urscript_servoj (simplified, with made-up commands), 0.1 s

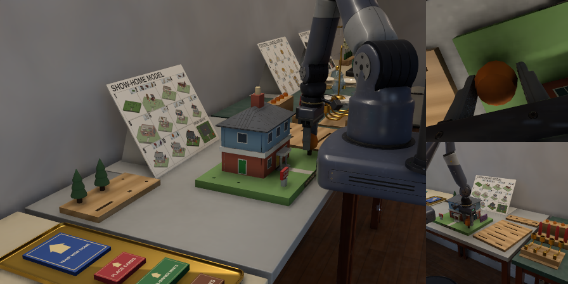R joints 47 48 112 1 19 -47, 289 -248 59, 1 0 -100, 3 100 0, 52. Torso joints 591. Base. Camera -77 1117 509, 44 -85 -30, -89 -45 -1
servoj([0.8289, 0.8449, 1.9603, 0.0150, 0.3262, -0.8117])
rq_move(134)
set_torso([0.591])
set_base([0.000, 0.000, 0.0000])

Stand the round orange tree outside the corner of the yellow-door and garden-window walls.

servoj([0.8287, 0.8453, 1.9606, 0.0150, 0.3245, -0.8124])
rq_move(114)
